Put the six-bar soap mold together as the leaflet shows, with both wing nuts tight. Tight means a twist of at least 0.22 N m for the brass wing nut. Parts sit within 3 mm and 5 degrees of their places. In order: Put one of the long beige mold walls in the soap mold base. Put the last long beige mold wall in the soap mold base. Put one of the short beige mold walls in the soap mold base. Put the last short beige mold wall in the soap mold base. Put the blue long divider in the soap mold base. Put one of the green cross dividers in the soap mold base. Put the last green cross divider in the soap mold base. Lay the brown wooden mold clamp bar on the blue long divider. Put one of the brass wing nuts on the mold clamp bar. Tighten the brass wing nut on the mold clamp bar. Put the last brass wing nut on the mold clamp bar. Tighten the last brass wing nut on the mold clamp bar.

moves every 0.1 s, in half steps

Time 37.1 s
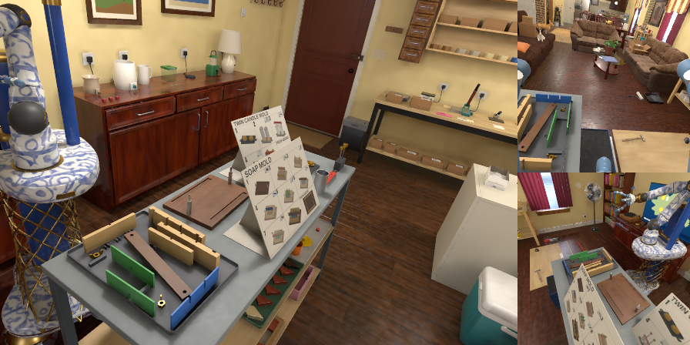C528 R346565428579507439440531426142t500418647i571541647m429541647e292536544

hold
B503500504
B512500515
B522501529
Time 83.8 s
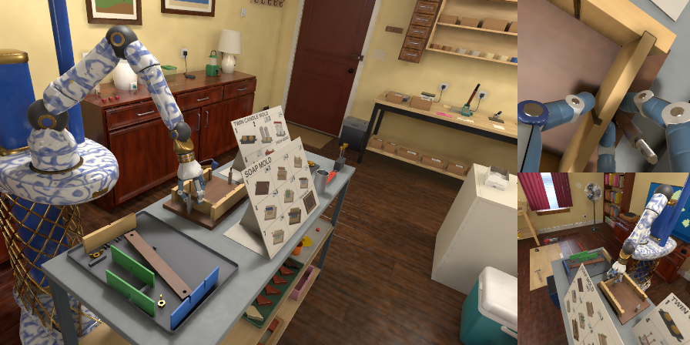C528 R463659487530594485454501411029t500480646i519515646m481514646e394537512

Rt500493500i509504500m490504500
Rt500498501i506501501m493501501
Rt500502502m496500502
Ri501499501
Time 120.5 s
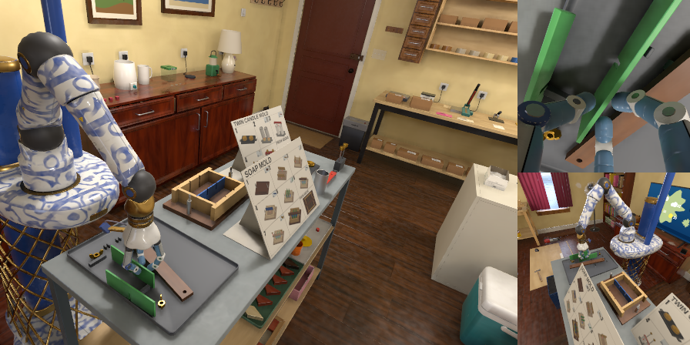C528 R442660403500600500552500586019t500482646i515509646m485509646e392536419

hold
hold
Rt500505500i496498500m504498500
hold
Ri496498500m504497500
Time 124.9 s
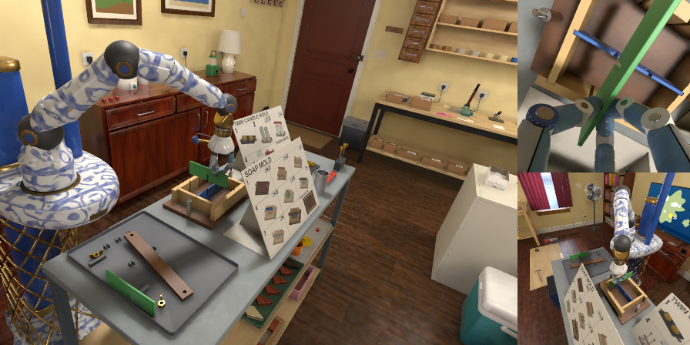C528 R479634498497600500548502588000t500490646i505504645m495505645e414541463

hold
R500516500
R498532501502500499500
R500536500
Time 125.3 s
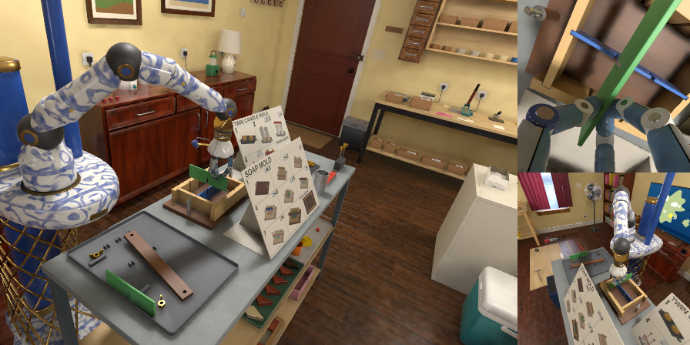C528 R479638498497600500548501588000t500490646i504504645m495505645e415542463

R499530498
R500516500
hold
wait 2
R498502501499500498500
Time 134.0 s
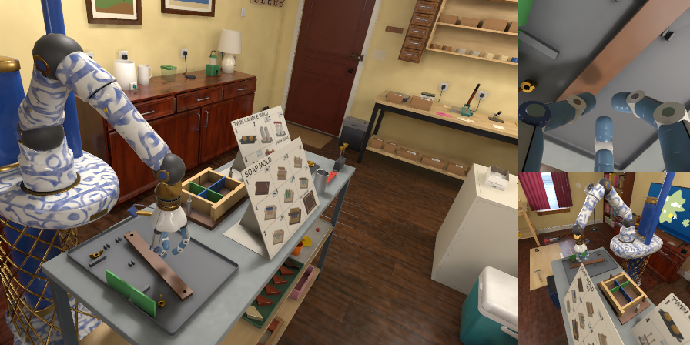C528 R455652409500600500549500587018t500483646i515509646m485509647e395536422

R470506383
R470504389
R476504415
R484502444
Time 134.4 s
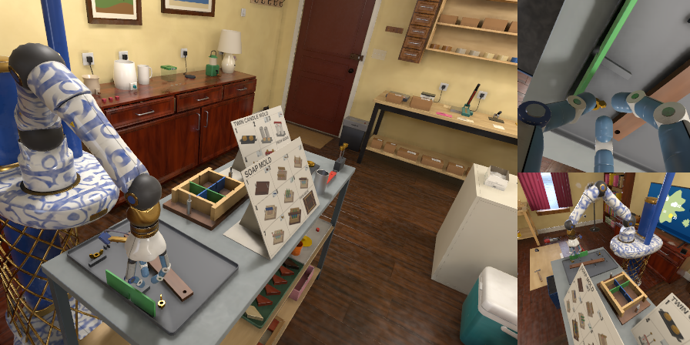C528 R449653385500600501549499587018t500483646i515509646m485509647e391541412

R493500471
hold
hold
hold
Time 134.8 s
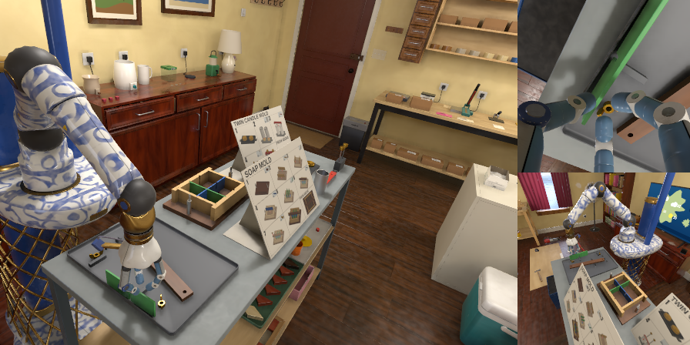C528 R448653382500600500549500587018t500483646i515509646m485509647e390541410

hold
hold
R500504500
R500510500
R500512500
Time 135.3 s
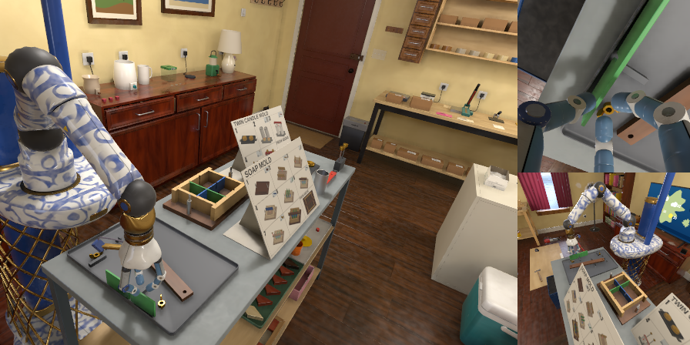C528 R448654382500600500549500587018t500483646i515509646m485509647e390542410

R501510502
R500510500
R500510500
R500510500
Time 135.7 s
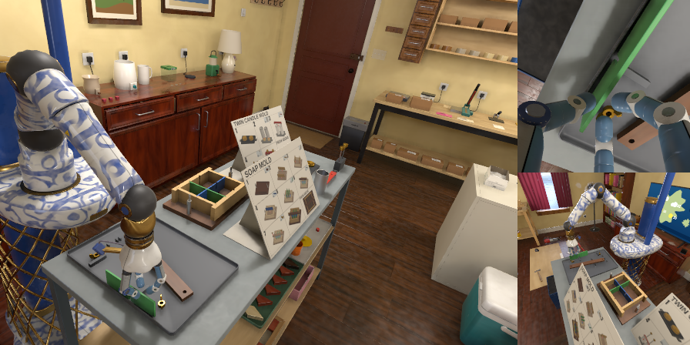C528 R448656382500600500549500587018t500483646i515509646m485509647e391543409

R498512501
R498512501
R500510500
R500510500
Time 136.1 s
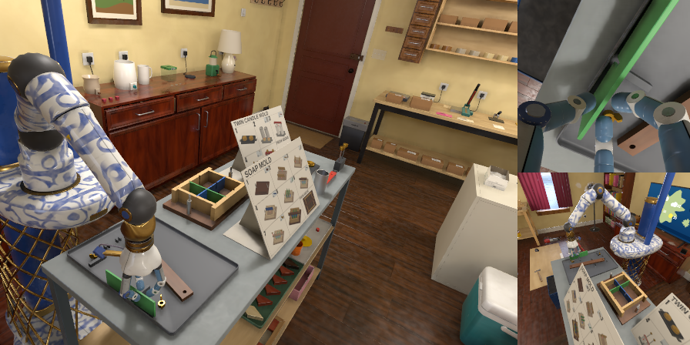C528 R448659382500600500549500587018t500483646i515509646m485509647e392544409

R500508500
hold
hold
Rm501499500
Rt500505500i496497500m504497500
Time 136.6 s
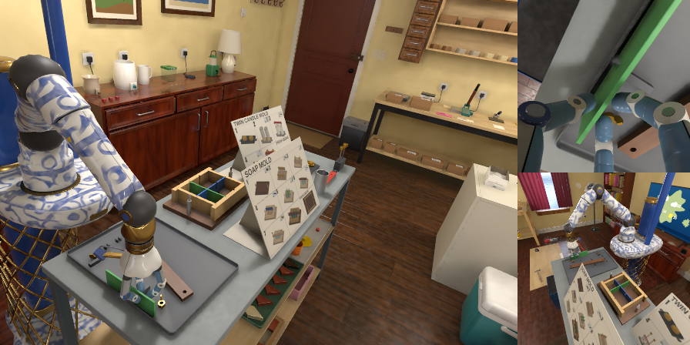C528 R448660382500600500549500587018t500483646i515509646m485509647e392545408

hold
Rt500505500m505497500
Rt500505500i496498500m505497500
Rt500499500i495497500m505497500
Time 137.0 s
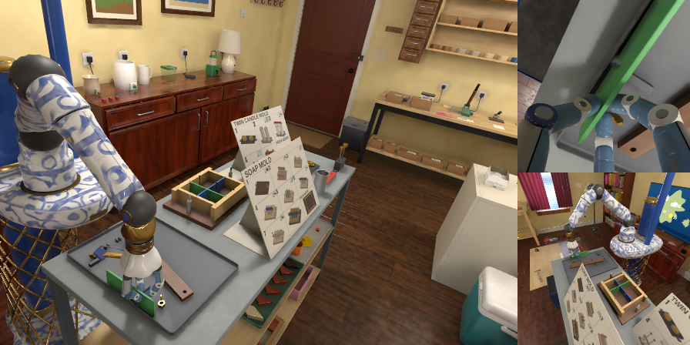C528 R448660382500600500549500587008t500488647i511506647m490506648e392545408

Rt500499500m500500499
Ri495496499
Rt500503499i498498499m503498499
Rt500515493i484491489m518489490
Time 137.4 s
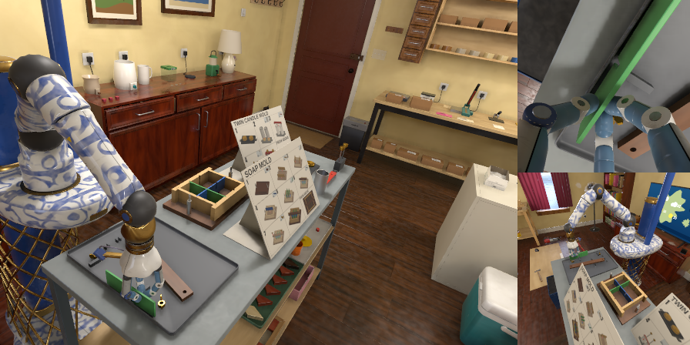C528 R448660382500600500549500587006t500486647i507505647m491506646e392545408

Rt500525485i473484476m530482477
Rt500530479i467480466m534480466
Ri468481468m533480467
hold
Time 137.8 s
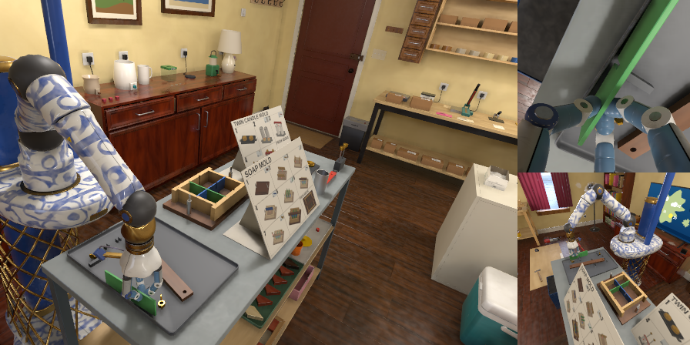C528 R448660382500600500549500587000t500489646i505504645m496504645e392545408

Rt500528481m532480468
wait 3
R500476500
R501450504
R507428527
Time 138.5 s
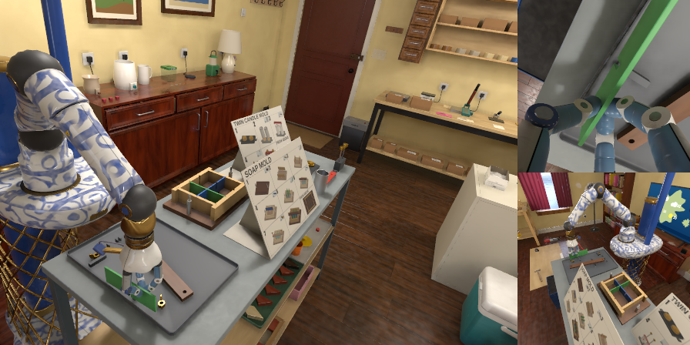C528 R448655382500600500549500587000t500489646i505504645m496504645e391542410

R516416556
R525418583
R527428599
R531438608
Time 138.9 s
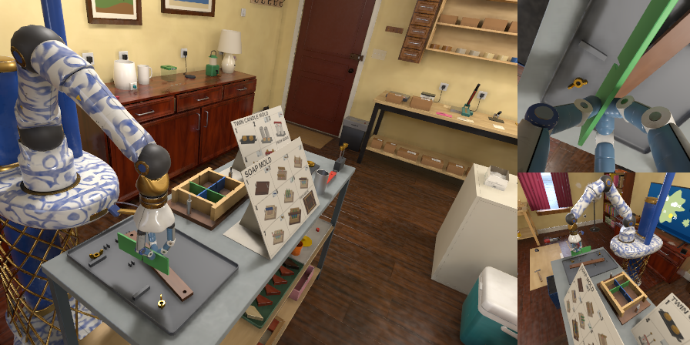C528 R453637399500600499549500587000t500489646i505504645m496504645e388532422

R532446612
R534452616
R534460618
R535470620
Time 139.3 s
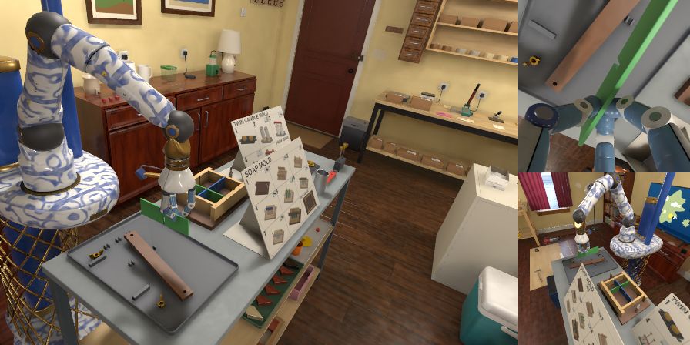C528 R460627424500600499549501587000t500489646i505504645m496504645e389527434

R536478621503500503500
R537488623
R537496623
R534502622
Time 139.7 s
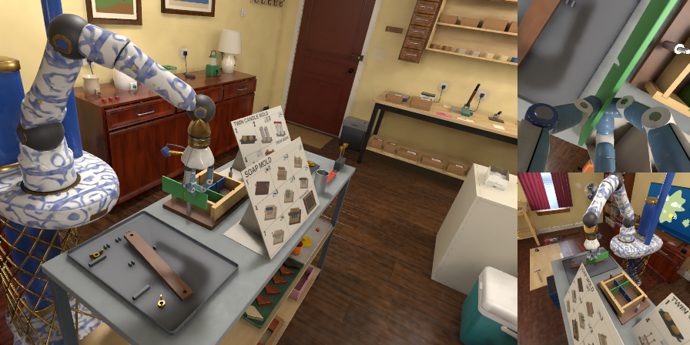C528 R468624451498600500549501587000t500489646i505504645m496504645e396528442

R534508622
R536512621
R536516621
R535520620
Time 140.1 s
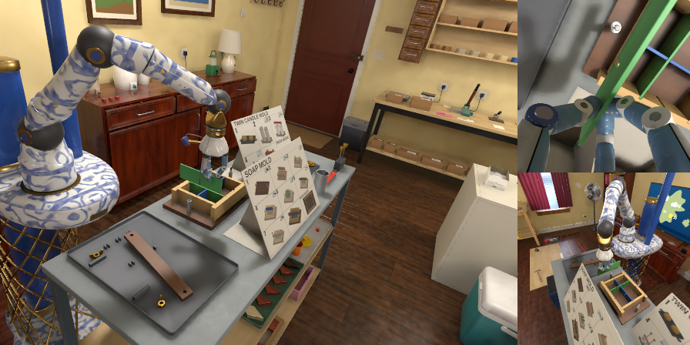C528 R476626478498600500549501587000t500489646i506504645m496504645e406534452

R533522620
R533526618502500499500
R531528610
R525522585
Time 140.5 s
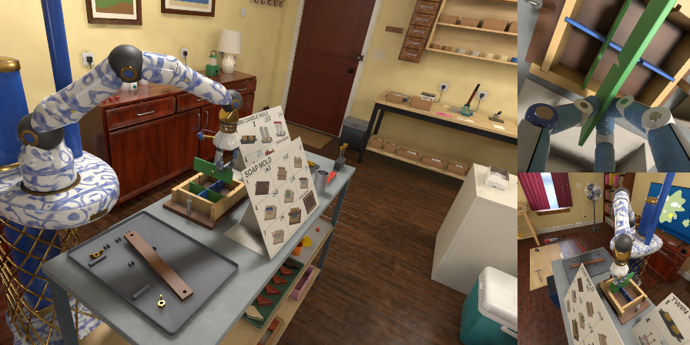C528 R483632504497600500549501587000t500489646i506504645m496504645e418544465

R516516556
R509508527
hold
hold
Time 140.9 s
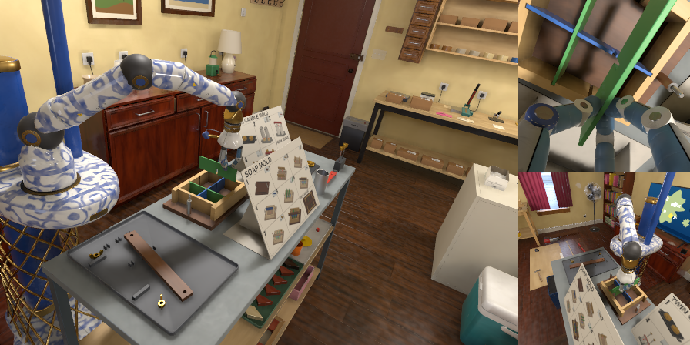C528 R486634512498600501549500587000t500489646i506504645m496504645e421549470

hold
R499516498
R497532499500502500500
R500534500
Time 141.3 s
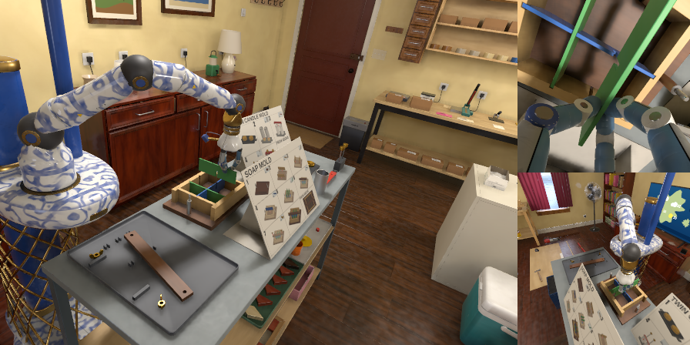C528 R486638511498600501550500587000t500489646i506504645m496504645e421550470

R500530500
R500518500
hold
hold
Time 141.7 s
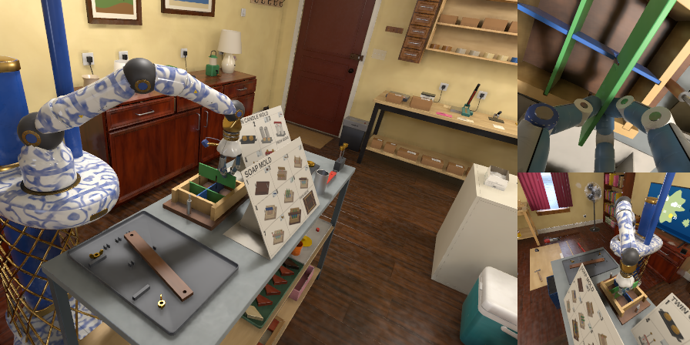C528 R486642511498600501550500587000t500489646i506504645m496504645e422551471

hold
hold
R498502501
R498504501
R500508500
